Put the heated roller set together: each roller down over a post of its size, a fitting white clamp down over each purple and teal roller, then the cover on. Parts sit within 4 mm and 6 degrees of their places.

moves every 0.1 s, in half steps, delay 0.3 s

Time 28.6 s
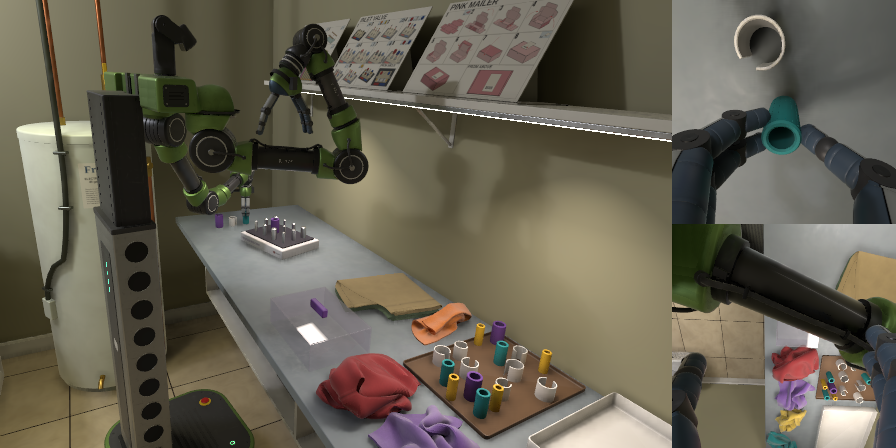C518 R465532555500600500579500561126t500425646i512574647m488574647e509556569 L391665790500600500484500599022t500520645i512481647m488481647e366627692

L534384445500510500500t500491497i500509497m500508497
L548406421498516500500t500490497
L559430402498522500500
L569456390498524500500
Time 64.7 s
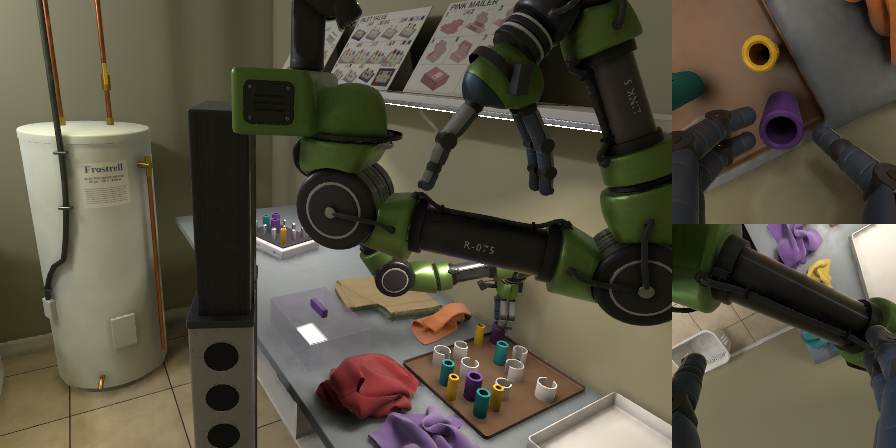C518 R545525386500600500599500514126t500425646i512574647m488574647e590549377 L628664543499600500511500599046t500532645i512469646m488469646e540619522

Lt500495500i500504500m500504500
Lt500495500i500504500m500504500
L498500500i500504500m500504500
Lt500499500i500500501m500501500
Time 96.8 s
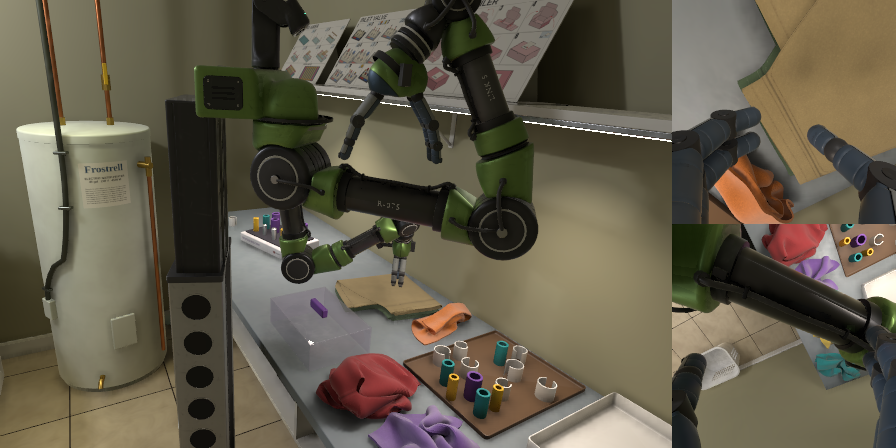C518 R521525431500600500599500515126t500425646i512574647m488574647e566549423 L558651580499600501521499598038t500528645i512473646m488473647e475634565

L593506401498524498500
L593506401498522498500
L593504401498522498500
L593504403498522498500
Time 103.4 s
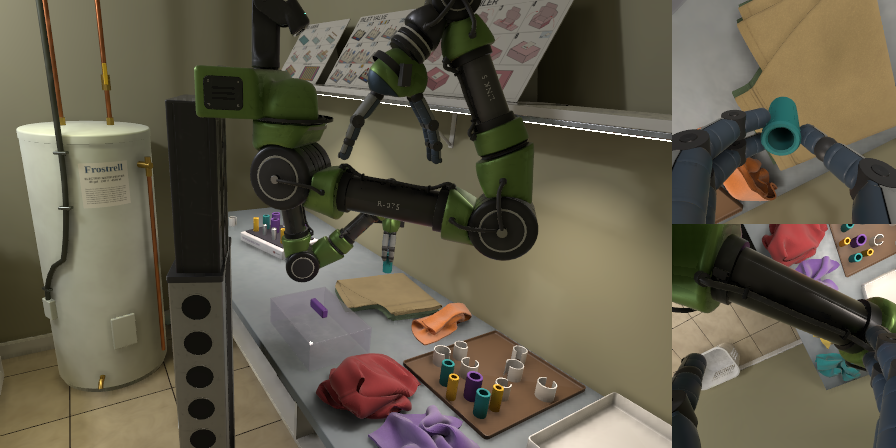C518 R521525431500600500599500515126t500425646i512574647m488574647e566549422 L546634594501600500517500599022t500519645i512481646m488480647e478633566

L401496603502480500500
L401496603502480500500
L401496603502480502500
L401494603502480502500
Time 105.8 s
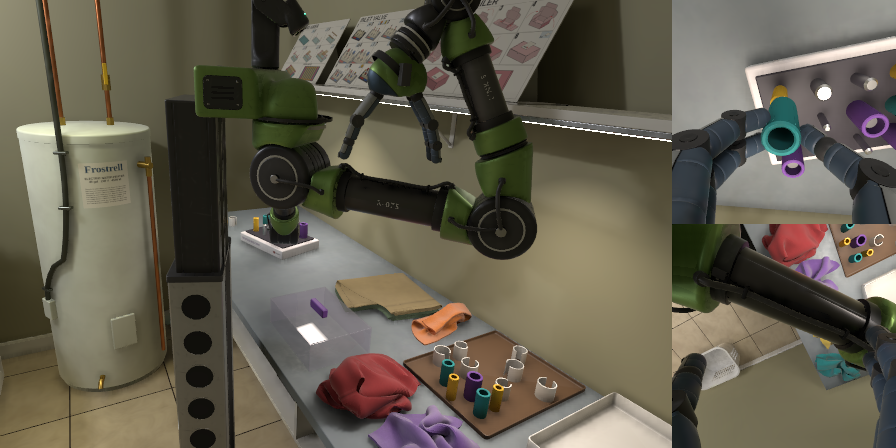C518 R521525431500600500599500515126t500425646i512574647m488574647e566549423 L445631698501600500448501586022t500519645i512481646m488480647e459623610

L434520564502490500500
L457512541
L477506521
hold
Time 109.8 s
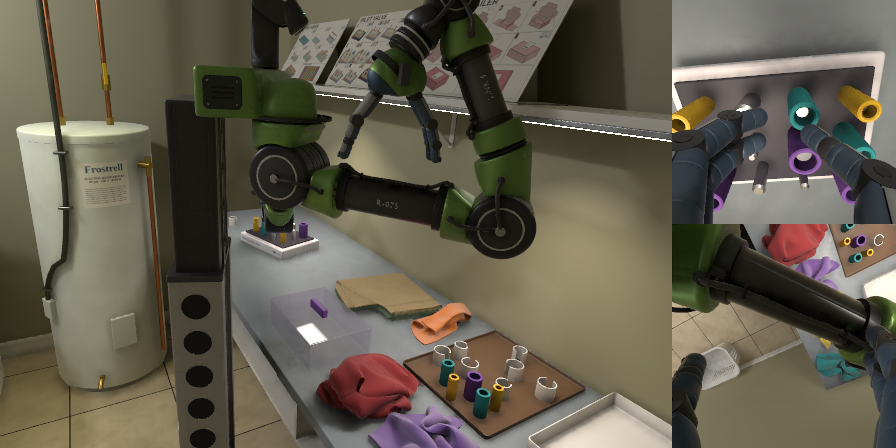C518 R521524431500600500599500515126t500425646i512574647m488574647e566549423 L431643712500600501441499581028t500523646i512478646m488478647e454618618

L593506395498520498500
L593506395498518500500
L595506395498518500500
L595506395498520500500
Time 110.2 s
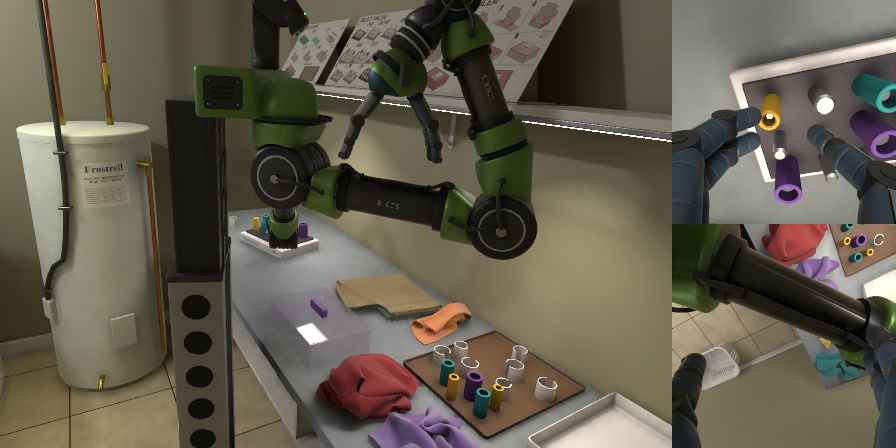C518 R521525431500600500599500515126t500425646i512574647m488574647e566549423 L447642695500600501451499587037t500528646i512473647m488473647e460626603

L595506395498520498500
L593506395498520498500
L593506395498520498500
L591508395498522498500
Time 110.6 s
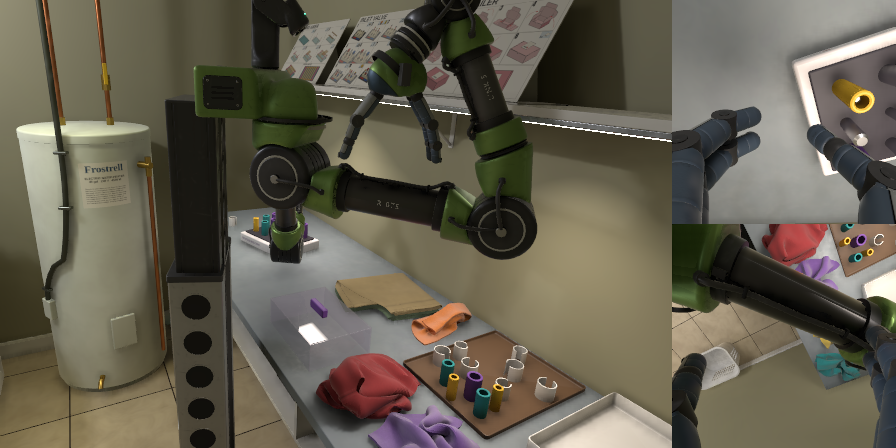C518 R521525431500600500599500515126t500425646i512574647m488574647e566549423 L464643677499600501462499592038t500528646i512473647m488473647e464632587

L591508395498524498500
L591508395498526500500
L591508395498526500500
L591510395498528498500
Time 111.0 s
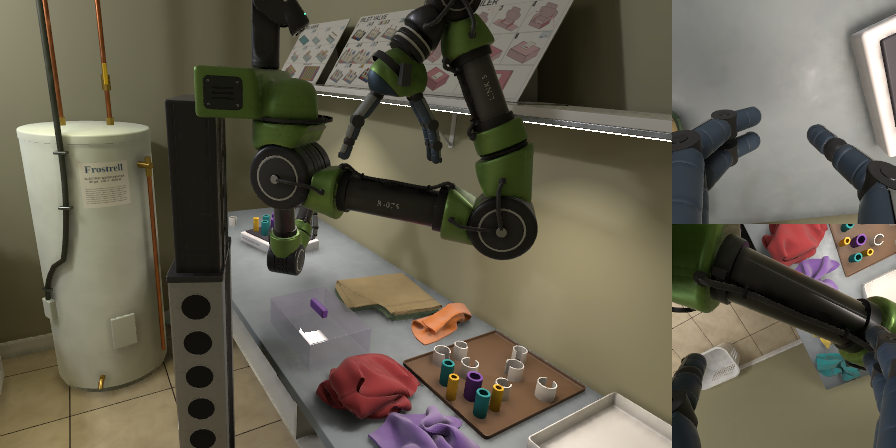C518 R521525431500600500599500515126t500425646i512574647m488574647e566549423 L480644660500600501473499596038t500528646i512473647m488473647e465634572

L589510395498530498500
L589510393500532498500
L587510391500534498500
L585512389498536498500
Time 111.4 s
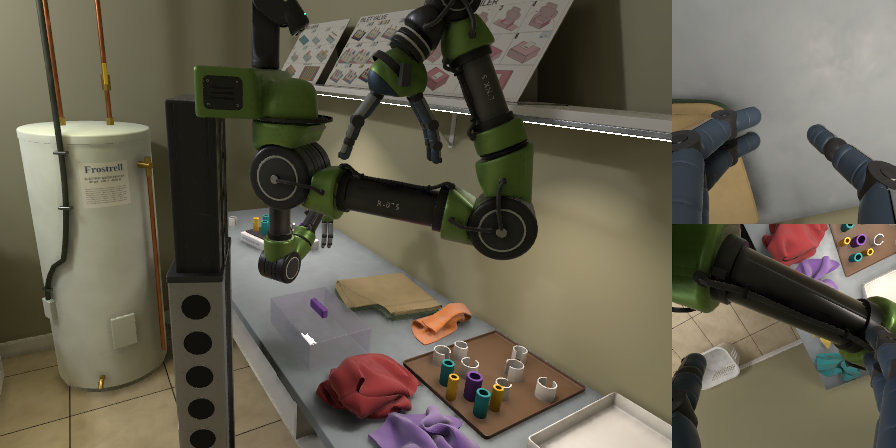C518 R521525431500600500599500515126t500425646i512574647m488574647e566549423 L496645642499600501488499599038t500528646i512473647m488473647e460635561

L581512388498538498500
L577512386498540500500
L575512384498540498500
L570512380498540498500
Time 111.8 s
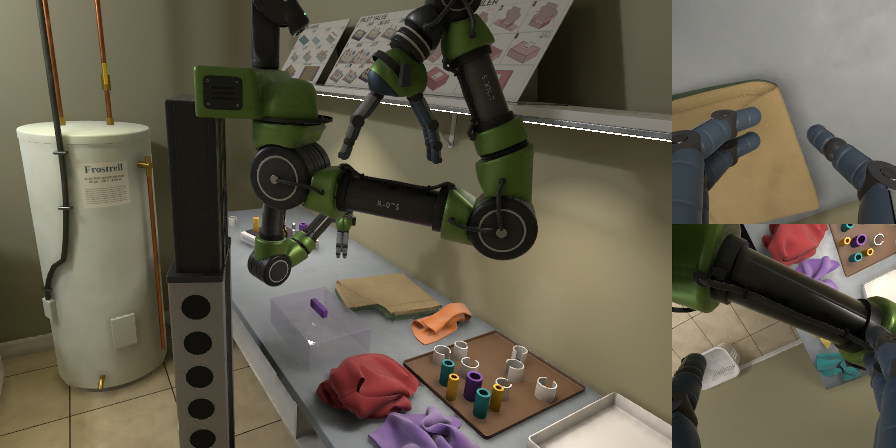C518 R521525431500600500599500515126t500425646i512574647m488574647e566549423 L512647623499600501508499600038t500528646i512473647m488473647e453634557

L568512378496540498500
L564512376498540500500
L560512374498538500500
L556512372498538500500
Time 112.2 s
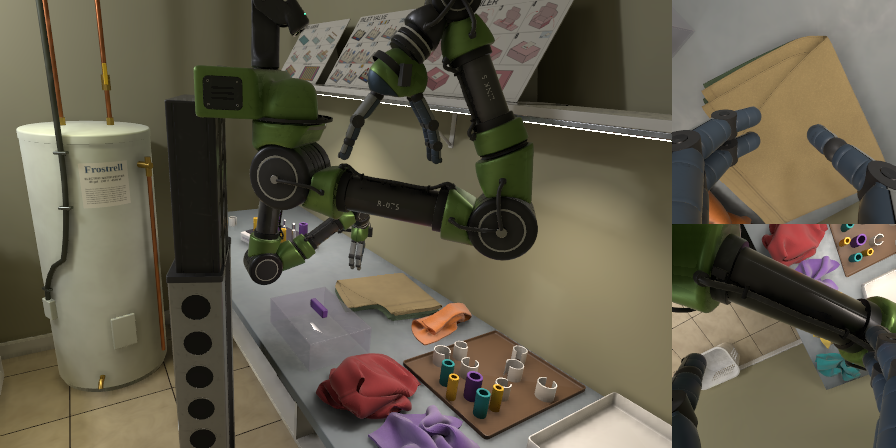C518 R521525431500600500599500515126t500425646i512574647m488574647e566549423 L525649604500600502531499595038t500528646i512473647m488473647e448634559

L556510372498536498500
L554510370496536498500
L554510370496534500500
L552510370496532500500
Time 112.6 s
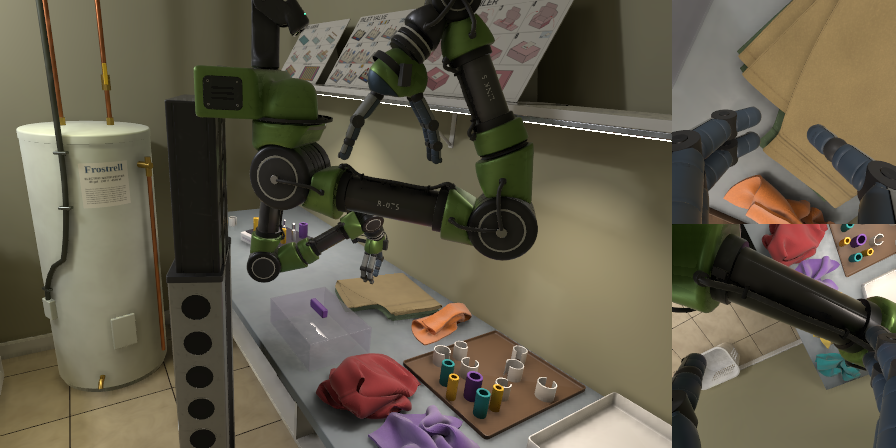C518 R521525431500600500599500515126t500425646i512574647m488574647e566549423 L536651582499600502552499586038t500528646i512473647m488473647e450634564

L552508370498530500500
L552508370498528500500
L552508370498528500500
L550508370498528500500
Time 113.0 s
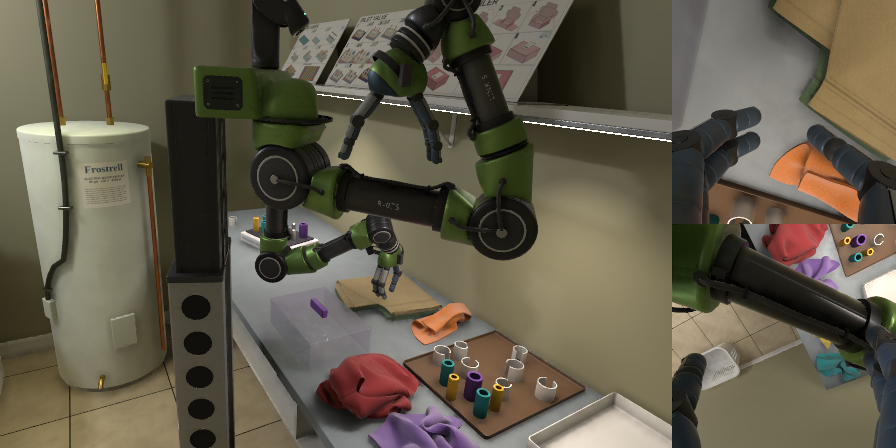C518 R521525431500600500599500515126t500425646i512574647m488574647e566549423 L546652560500600501568499573038t500528646i512473647m488473647e459635565

L550508368498528498500
L552508368498528498500
L554508370498526498500
L556508374498524500500
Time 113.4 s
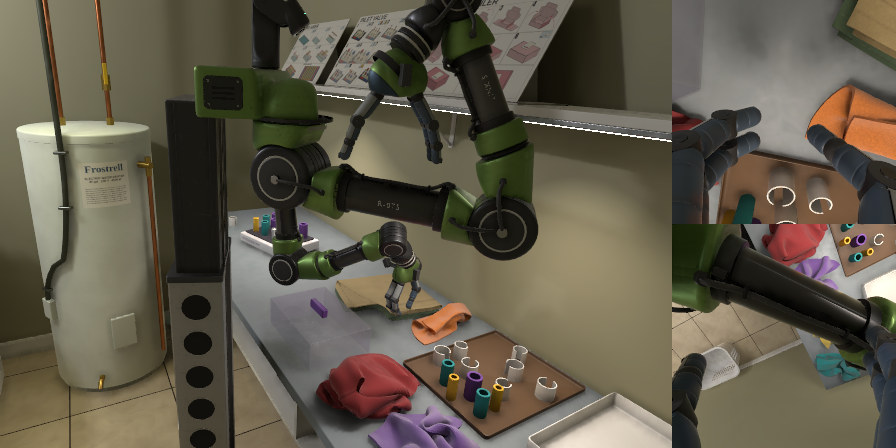C518 R521525430500600500599500515126t500425646i512574647m488574647e566549423 L555654538499600501579500561038t500528646i512473647m488473647e471634560

L558508376498520500500
L562508380
L561510388
L551508410
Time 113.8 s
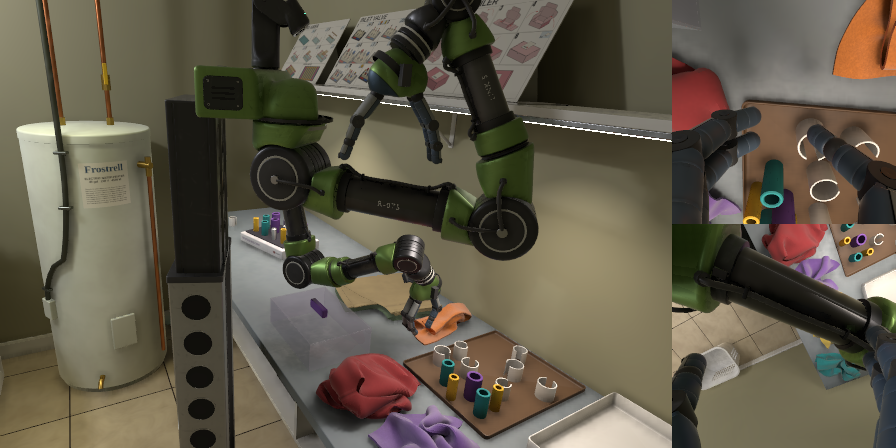C518 R521525430500600500599500515126t500425646i512574647m488574647e566549423 L565656516500600501588499548038t500528646i512473647m488473647e482632551

L538506437
L521502465
hold
hold
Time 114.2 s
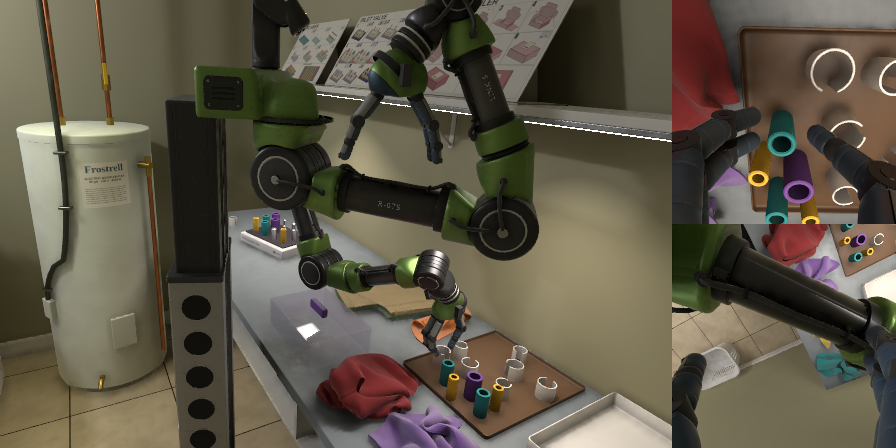C518 R521525430500600500599500515126t500425646i512574647m488574647e566549423 L575657496499600501590500543038t500528646i512473647m488473647e494625539

hold
hold
hold
hold
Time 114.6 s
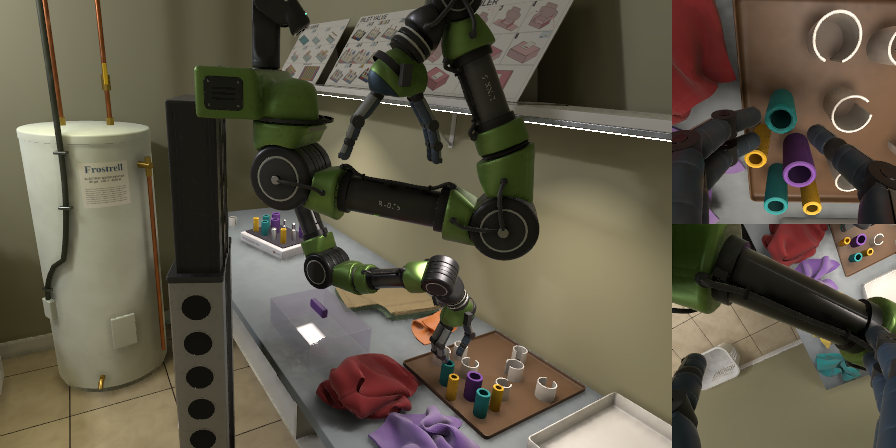C518 R521525430500600500599500515126t500425646i512574647m488574647e567549423 L578658492500600501590500543038t500528646i512473647m488473647e497623536

hold
L498498504
hold
hold
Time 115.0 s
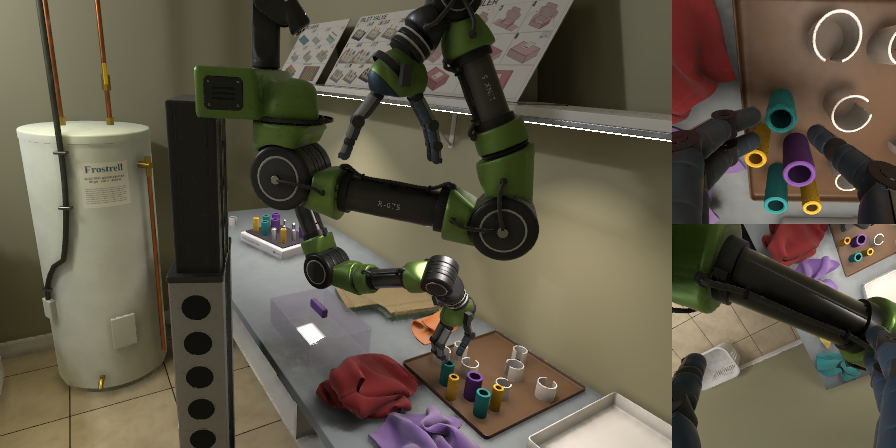C518 R521525430500600500599500515126t500425646i512574647m488574647e566549423 L578658492500600501590500543038t500528646i512473647m488473647e497623536

hold
L496512502
L494526502498500500500
L492538502
L494538502
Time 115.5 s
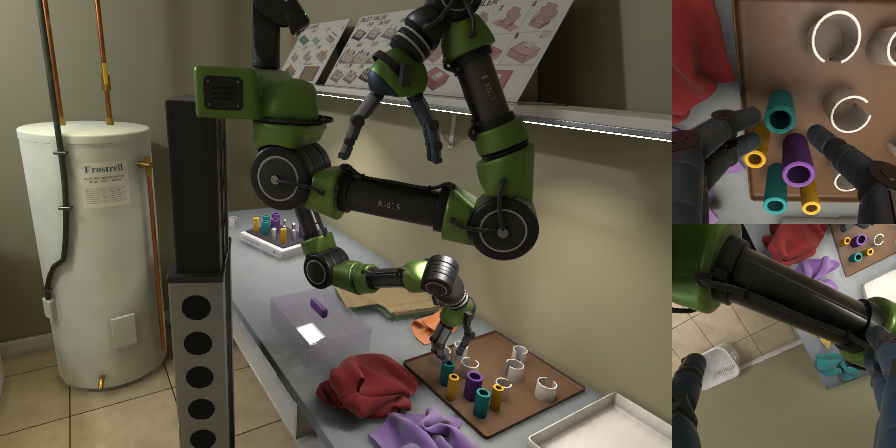C518 R521525430500600500599500515126t500425646i512574647m488574647e566549423 L578658492500600501590500543038t500528646i512473647m488473647e497623536

L496530502
L498518500t500495500i500505500m500505500
Lt500494500
L498502502t500494500i500506500m500505500
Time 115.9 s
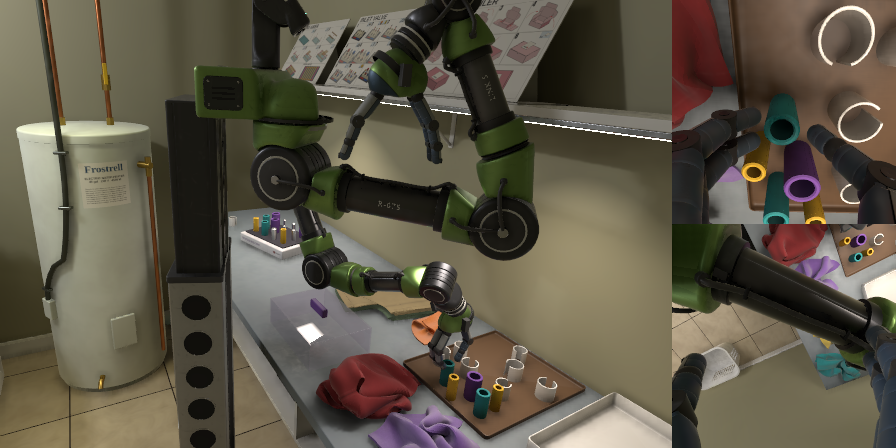C518 R521525430500600500599500515126t500425646i512574647m488574647e566549423 L578663492500600500590500543038t500528646i512473647m488473647e496624537

L498500502t500495500i500506500m500505500
Lt500496499i500503499m500503499
Lt500492497i500505498m500506498
Lt500488495i500508497m500509497
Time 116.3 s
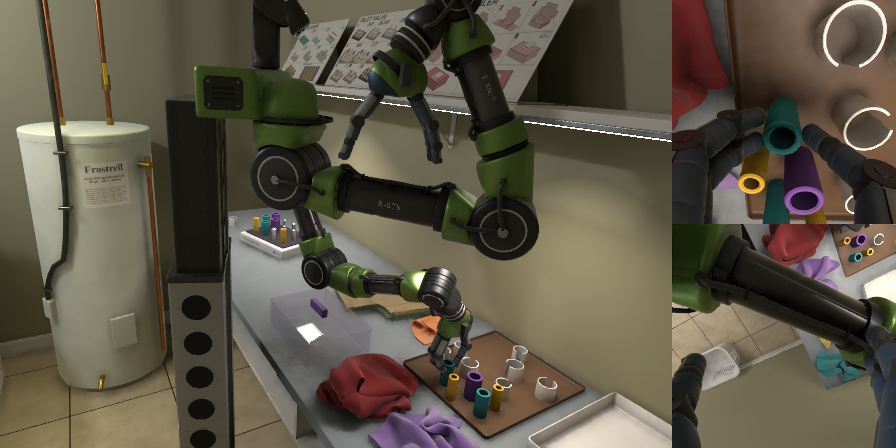C518 R521525430500600500599500515126t500425646i512574647m488574647e566549423 L578666492500600500590500543028t500523646i512478647m488478647e495624538

Lt500490496
L498496502t500490496i500509497m500509497
L498480502m500510497
L496458506
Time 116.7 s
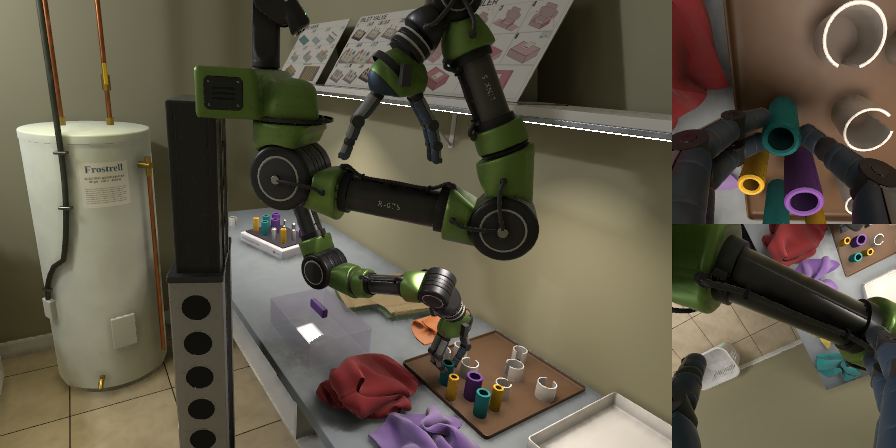C518 R521525430500600500599500515126t500425646i512574647m488574647e566549423 L578666492500600500590500543022t500519645i512480646m488480646e495625538

L492426516
L487402532
L478394559500496500500
L470400583500492500500
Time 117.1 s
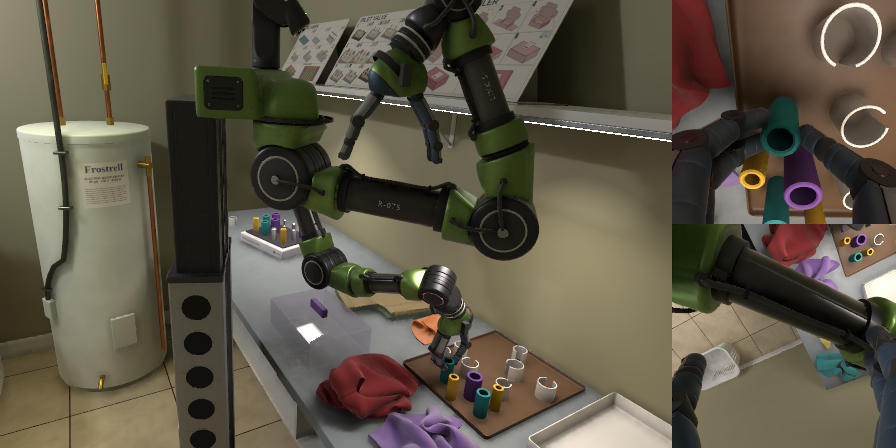C518 R521525430500600500599500515126t500425646i512574647m488574647e566549423 L578663492500600500590500543022t500519644i512480646m488480646e495624538

L461420605502484500500
L457440619502476500500
L454462627502474502500
L452478631500474502500
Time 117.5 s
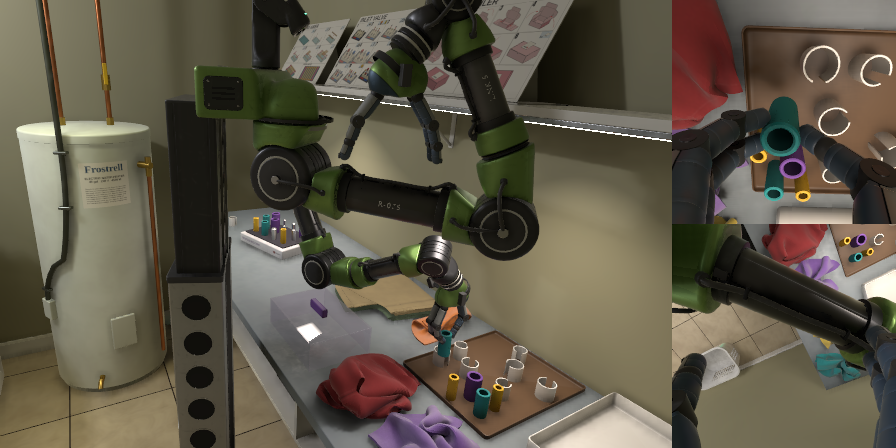C518 R521525430500600500599500515126t500425646i512574647m488574647e566549423 L575647500500600499589500545022t500519644i512481646m488480646e495625540

L450490634500474502500
L450496636502476502500
L450498636502476502500
L450498636502476500500
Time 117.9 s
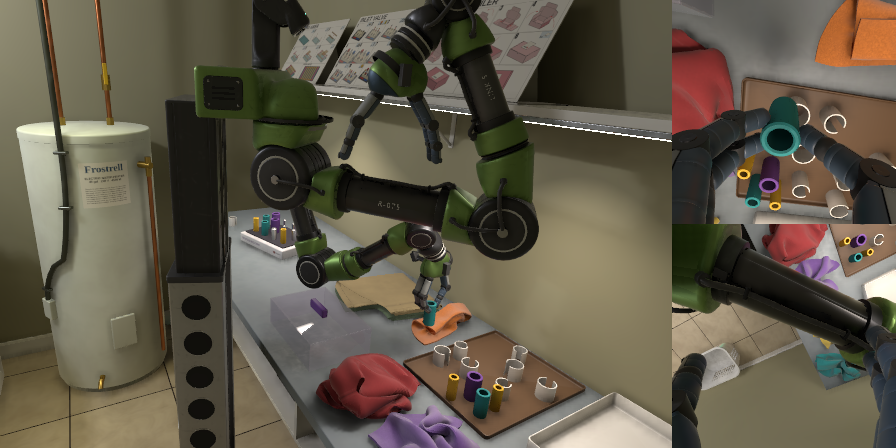C518 R521525430500600500599500515126t500425646i512574647m488574647e566549423 L568638521501600499582500557022t500519644i512481646m488480646e490629548

L448498634502474500500
L448500634502474500500
L448500634502472502500
L446498634502470502500
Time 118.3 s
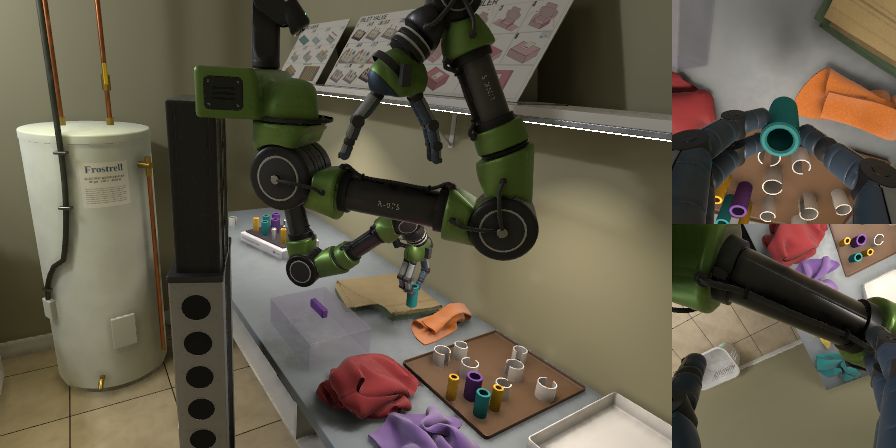C518 R521525430500600500599500515126t500425646i512574647m488574647e566549422 L559637544500600499573500568022t500519644i512481646m488480646e481632557

L446498634502468500500
L444498632502468500500
L442498632502466500500
L438498630502464500500
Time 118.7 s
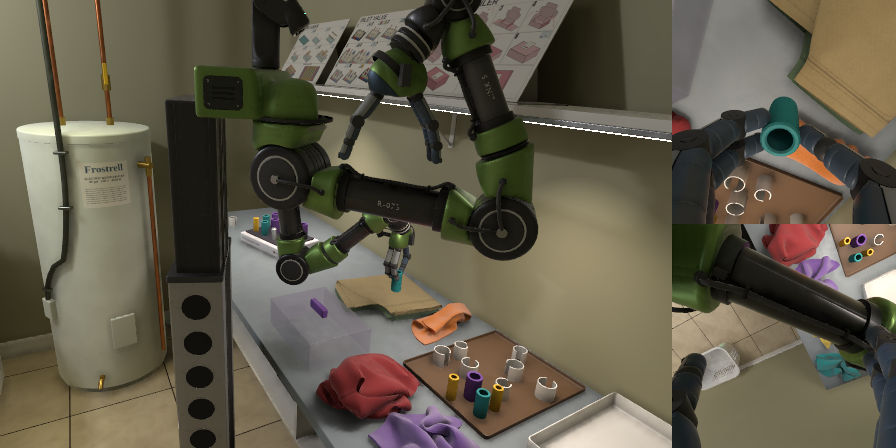C518 R521525430500600500599500515126t500425646i512574647m488574647e566549422 L551637566500600499561501579022t500519644i512481646m488480646e472634563

L436498628502464500500
L432498626502464502500
L430498626502462502500
L428498624502462500500t500491498
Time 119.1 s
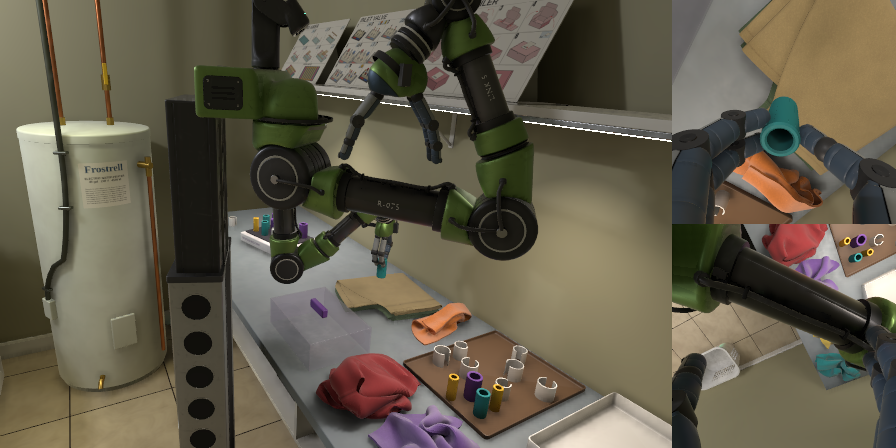C518 R521525431500600500599500515126t500425646i512574647m488574647e566549422 L541637589501600499544500590022t500519644i512481646m488480646e466635565

L424498622502462500500
L420498620502464500500
L417498618502464502500
L415498617502466502500
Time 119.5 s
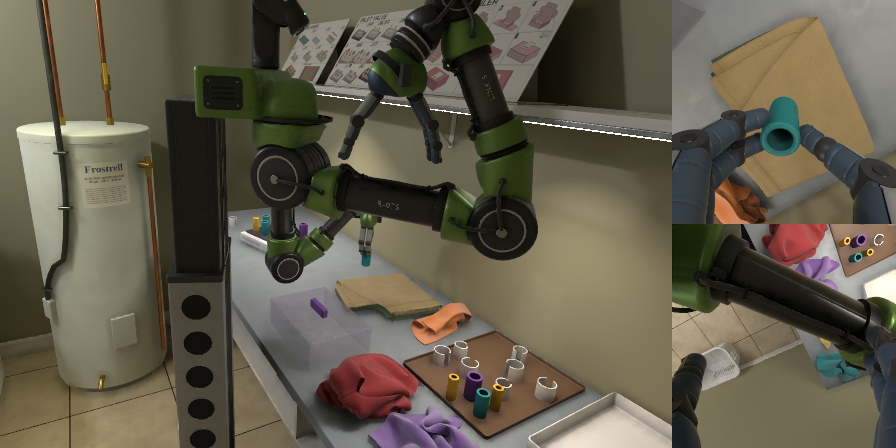C518 R521525431500600500599500515126t500425646i512574647m488574647e566549422 L529636610500600499524501597022t500519644i512481646m488480646e464635565

L415498615502468502500
L413498615502468502500
L413498615502470502500t500491497i500507498m500509497
L411498615502470502500
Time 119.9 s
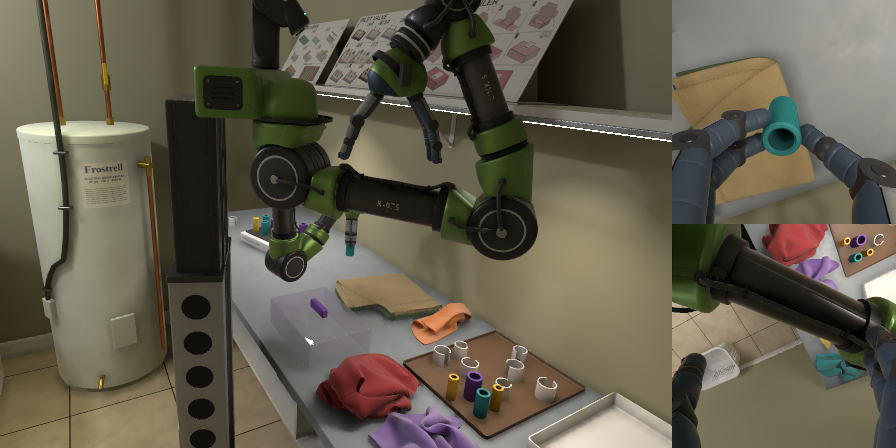C518 R521525431500600500599500515126t500425646i512574647m488574647e566549422 L516636630501600499503501600022t500520645i512481646m488480646e466635568

L409498615502472500500
L409498613502474500500
L409498613502474500500
L409498613502474502500
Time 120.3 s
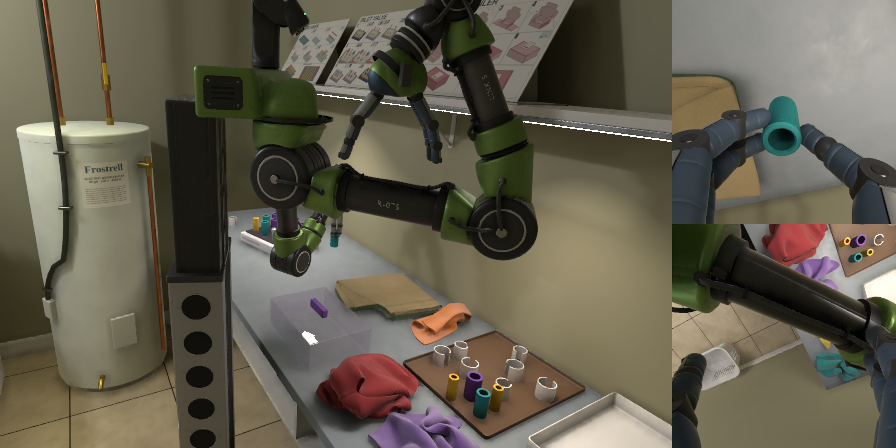C518 R521525431500600500599500515126t500425646i512574647m488574647e566549422 L501636649500600499484501599022t500520645i512481646m488480646e469634575

L409500613500474502500
L411502613500474502500
L415502615502478500500
L417504616502482500500
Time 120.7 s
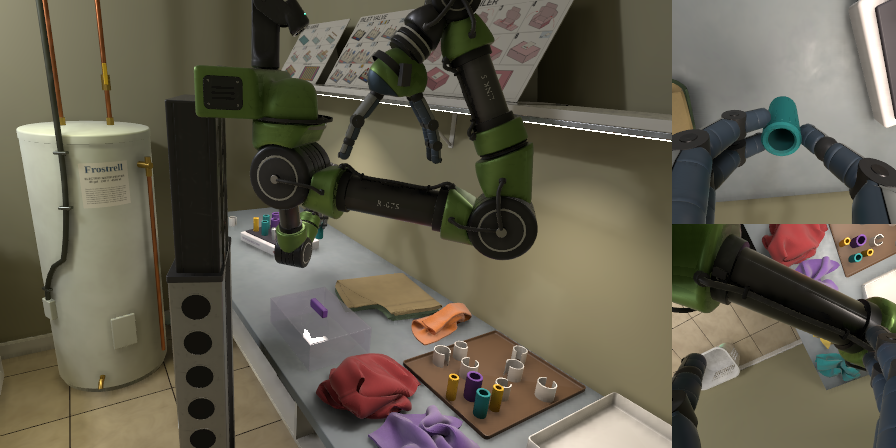C518 R521525431500600500599500515126t500425646i512574647m488574647e566549422 L486635668501600499469501595022t500520645i512481646m488480646e469632587

L421504616502488500500
L427506612
L441506592
L458506567
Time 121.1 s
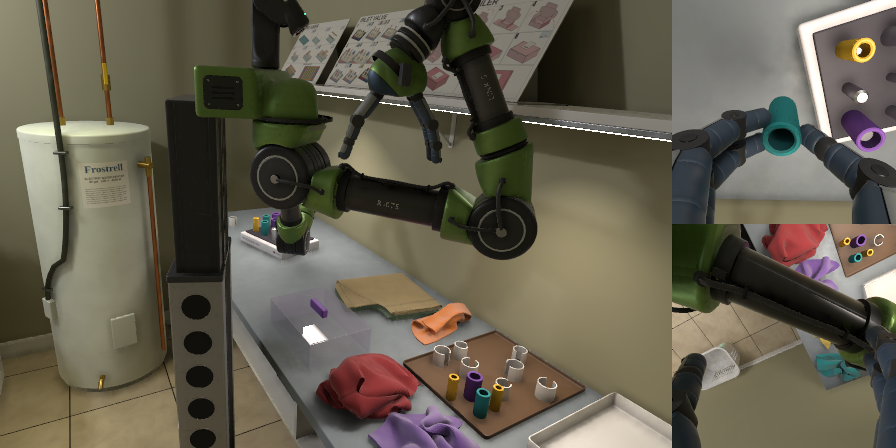C518 R521525431500600500599500515126t500425646i512574647m488574647e566549423 L471636688501600499457501590022t500520645i512481646m488480646e468627601

L475504537
L488500516
hold
hold
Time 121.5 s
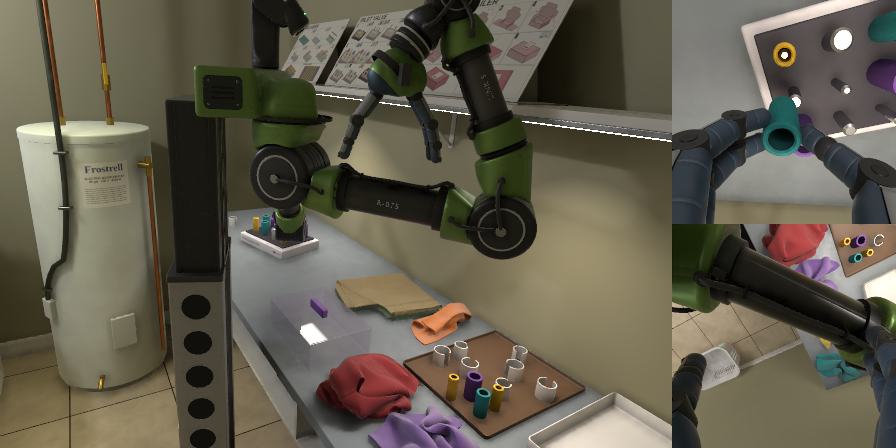C518 R521524431500600500599500515126t500425646i512574647m488574647e566549423 L460637704501600499454501589022t500520645i512481646m488480646e464621613

hold
hold
hold
hold
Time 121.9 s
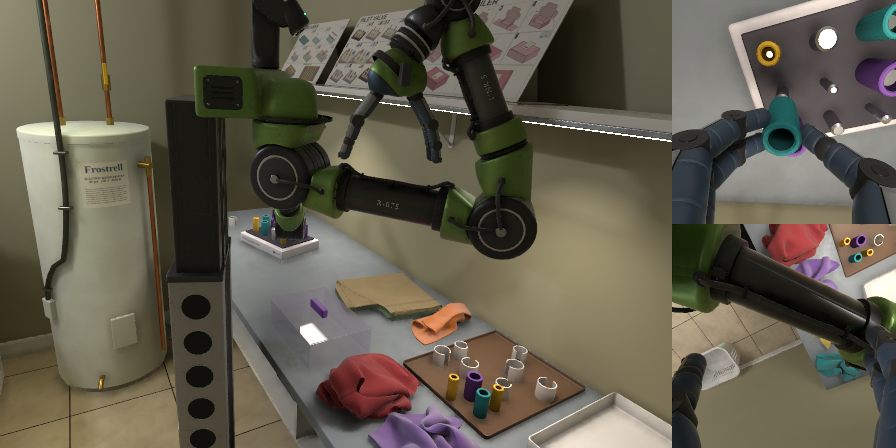C518 R521525431500600500599500515126t500425646i512574647m488574647e566549423 L459637707500600500454501589022t500520645i512481646m488480646e464620614

L500498496
hold
hold
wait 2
L494510496
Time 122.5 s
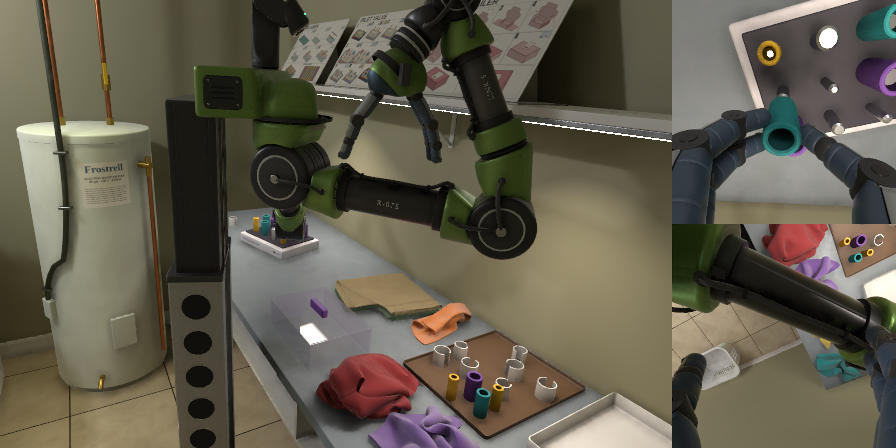C518 R521525431500600500599500515126t500425646i512574647m488574647e566549423 L459637706500600500454500589022t500520645i512481646m488480646e464621614

L492522494
L494532494500500502500
L496536496
L498544498
L498550498
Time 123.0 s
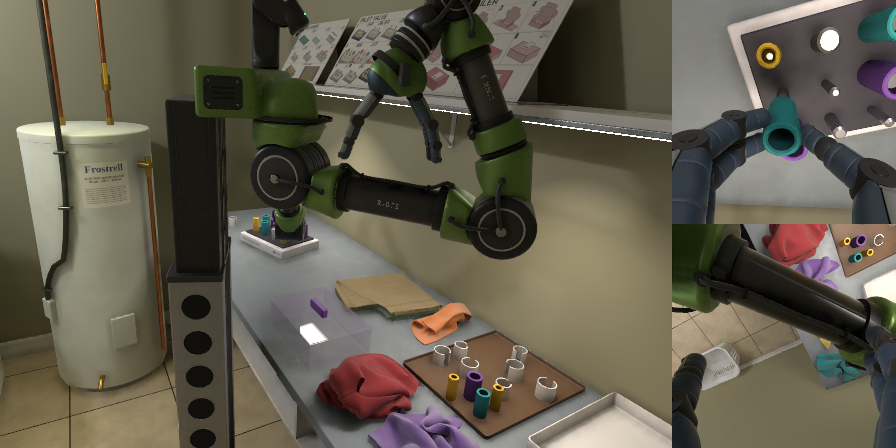C518 R521525431500600500599500515126t500425646i512574647m488574647e566549423 L459640706500600500454500589022t500520645i512481646m488480646e464621613

L498552498
L498550498
L498538498
L498524498
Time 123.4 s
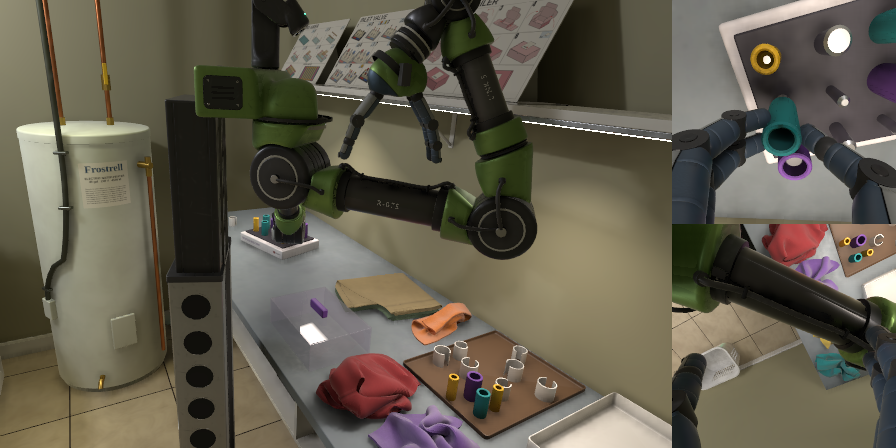C518 R521525431500600500599500515126t500425646i512574647m488574647e566549423 L459647706499600500454500589022t500520645i512481646m488480646e464623610

hold
hold
hold
Lt500493498i500505499m500506498
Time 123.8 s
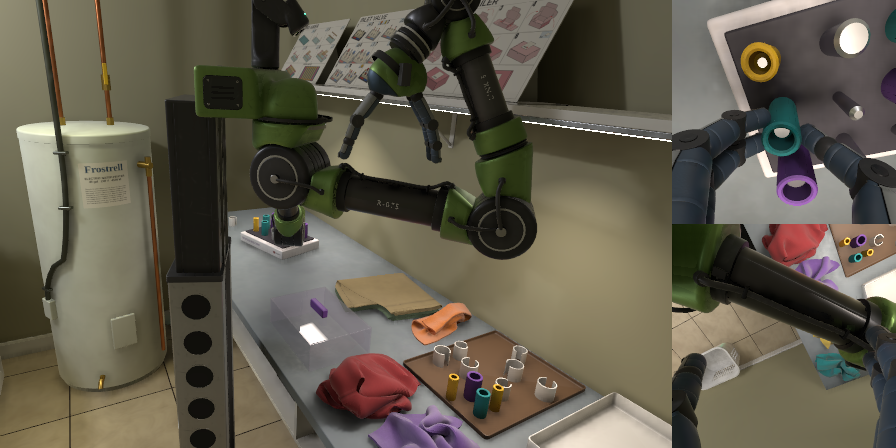C518 R521525431500600500599500515126t500425646i512574647m488574647e566549423 L459654706499600500454500589022t500520645i512481646m488480646e464624608

L498494498t500498499i500502499m500502499
L498480498t500501500i500499500m500499500
L500460496t500502500i500498500m500498500
L511438480502502500500t500503500i500497500m500497500
L529428459500506498500t500500499i500499500m500499500
L552442428500510500500t500501500
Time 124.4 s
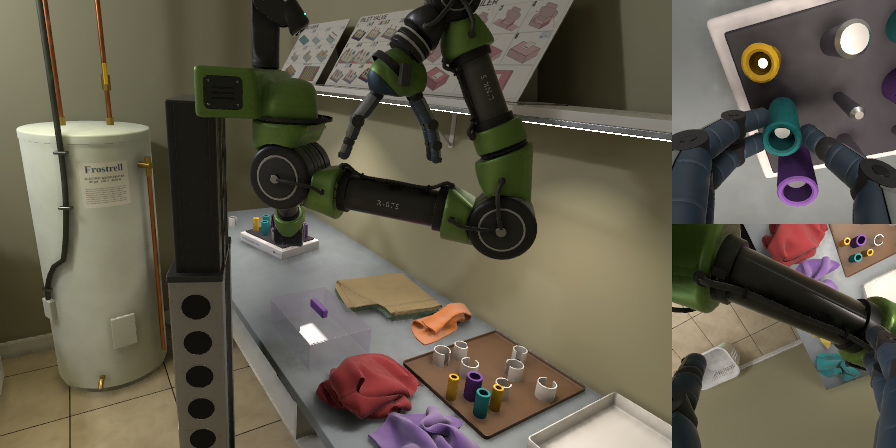C518 R521525431500600500599500515126t500425646i512574647m488574647e566549423 L459653706499600500454500589024t500521645i512480646m488479646e464624608

L569468406500512500500
L581490392500514500500i500499500
L583498388498516498500t500501500
L583502388498516498500m500499500
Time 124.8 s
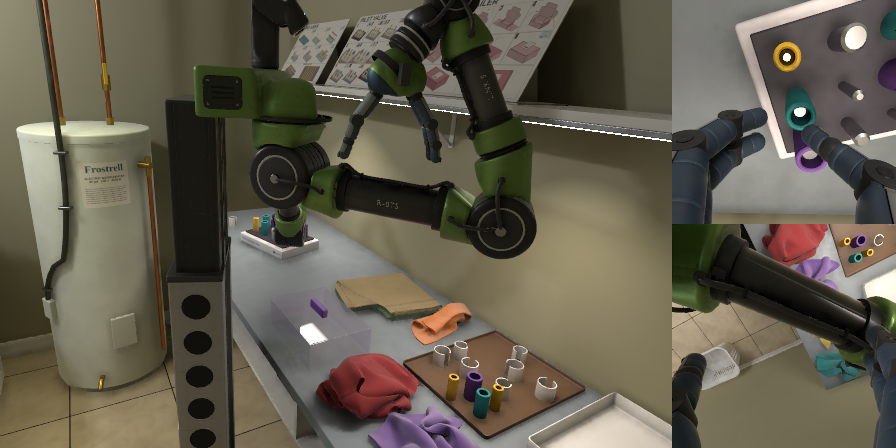C518 R521524431500600500599500515126t500425646i512574647m488574647e566549423 L463643700500600500457499590028t500523645i512478646m488477646e465625607

L583502388498516500500
L583504388498516500500
L583502388498516500500
L583502388498518498500
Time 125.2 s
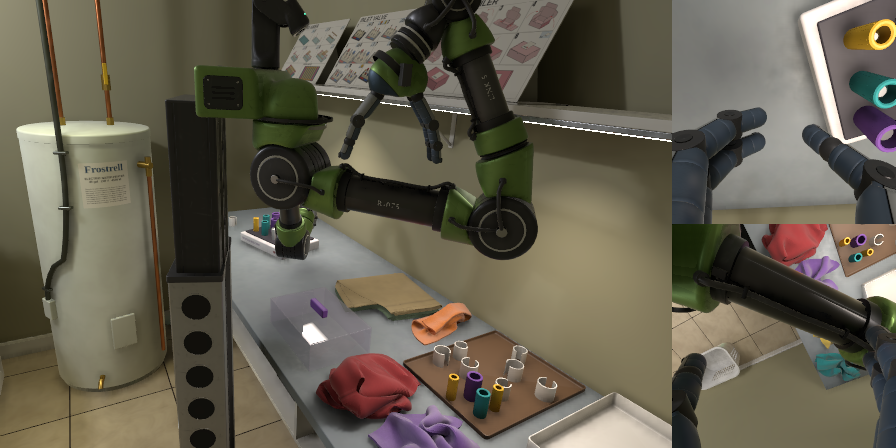C518 R521525431500600500599500515126t500425646i512574647m488574647e566549423 L477641682500600501465499594029t500524645i512477646m488477646e468630592

L583502388498518498500
L583504388498518498500
L581504388498518500500
L581504388500520500500
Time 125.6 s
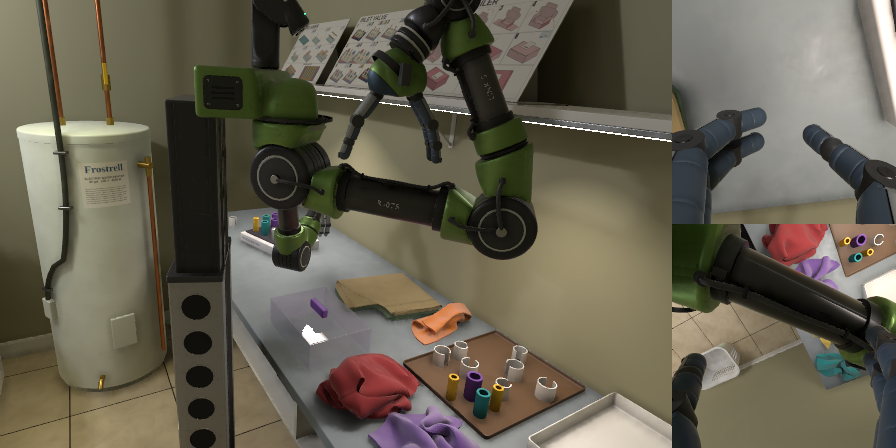C518 R521525431500600500599500515126t500425646i512574647m488574647e566549423 L492642662499600501474499597030t500524645i512477646m488477646e468633579

L581502388500520498500
L581504386498522498500
L579504386498524498500
L577504384498526498500
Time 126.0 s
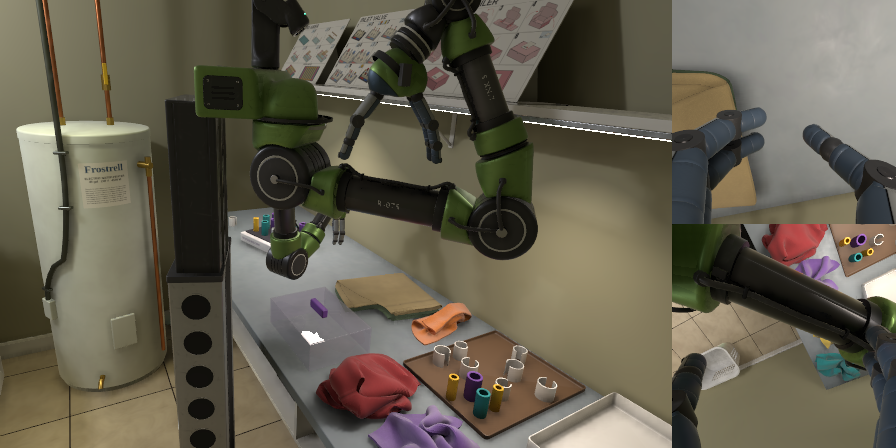C518 R521525431500600500599500515126t500425646i512574647m488574647e566549423 L507642643499600501485499599030t500524645i512477646m488477646e465635569

L575504384498526498500
L573504382498526500500
L568504380498526500500
L566504376498526500500
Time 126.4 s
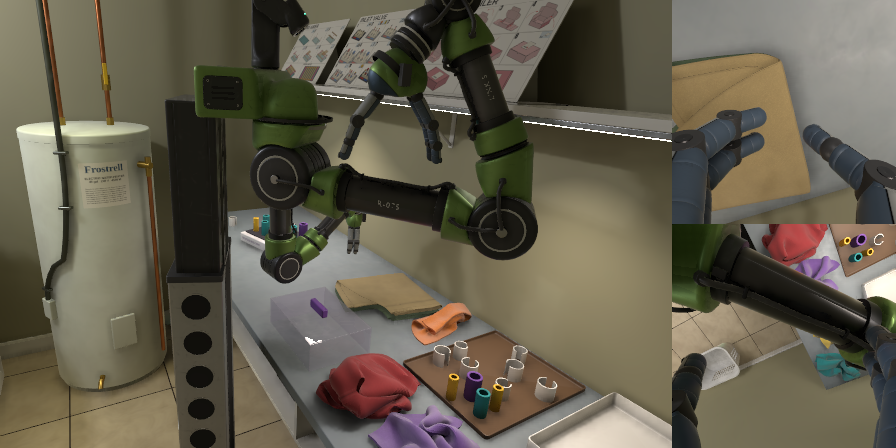C518 R521525431500600500599500515126t500425646i512574647m488574647e566549423 L521643624500600501499499600030t500524645i512477646m488477646e462635564

L562504374498526498500
L558504374498528498500
L556504372498528498500
L552504370498526500500
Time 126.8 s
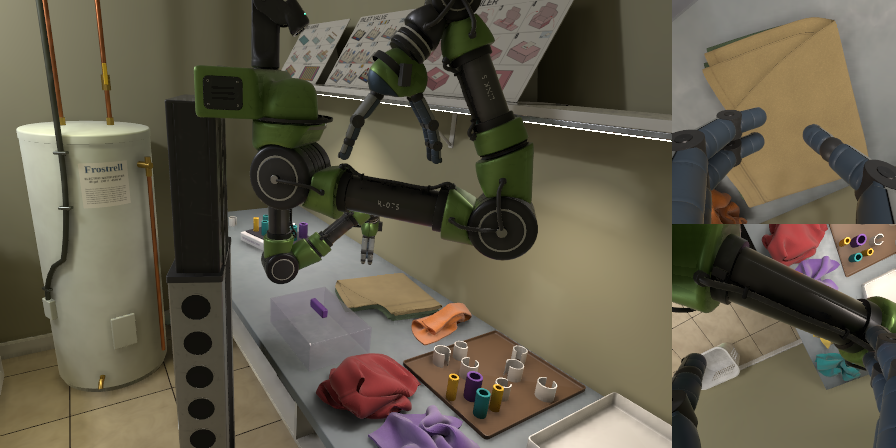C518 R521525431500600500599500515126t500425646i512574647m488574647e566549423 L533643603499600502514498599030t500524645i512477646m488477646e461635564

L550504368496526500500
L548504369496524500500
L546504369498524498500
L546504369498522498500
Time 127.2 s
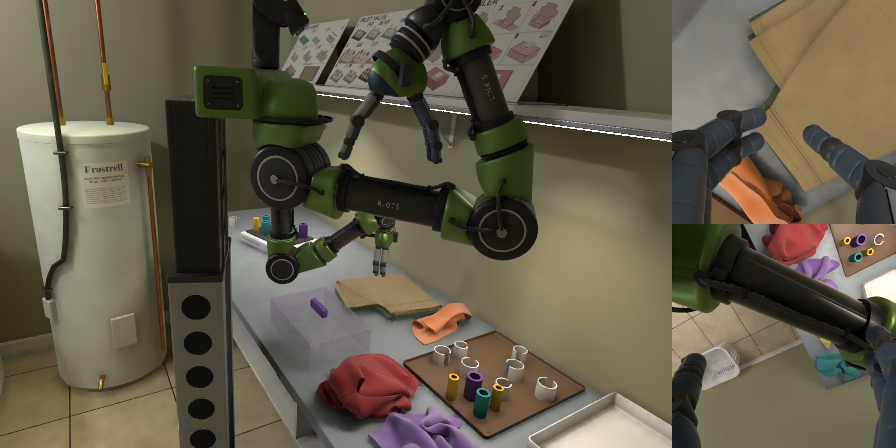C518 R521525431500600500599500515126t500425646i512574647m488574647e566549423 L543644581500600502530498596030t500524645i512477646m488477646e465635564

L544502367498520500500
L544502367498520500500
L542502367498520500500
L542502367498518500500
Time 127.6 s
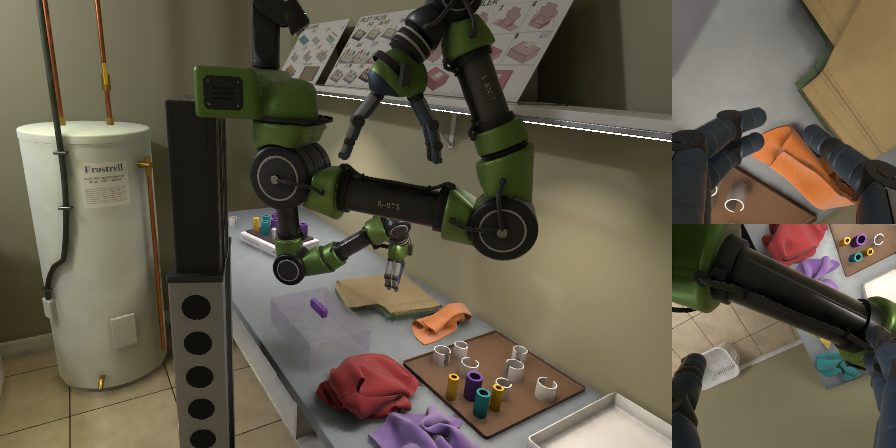C518 R521525430500600500599500515126t500425646i512574647m488574647e566549423 L551645559500600502543498590030t500524645i512477646m488477646e472634562

L540502367498518500500
L540502367498516500500
L540502367498516498500
L540502367498516498500
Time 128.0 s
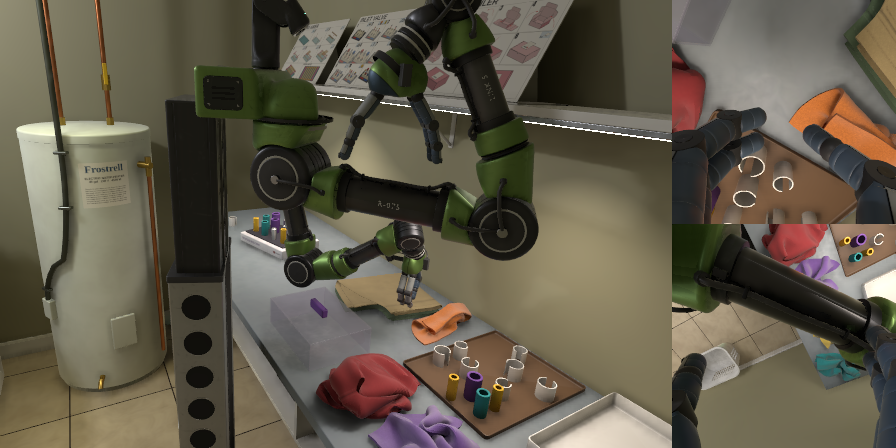C518 R521525430500600500599500515126t500425646i512574647m488574647e566549423 L559645536500600502553499585030t500524645i512477646m488477646e482632554

L540502369498518498500
L540510369498518500500
L538518373498518500500
L538534379498514500500
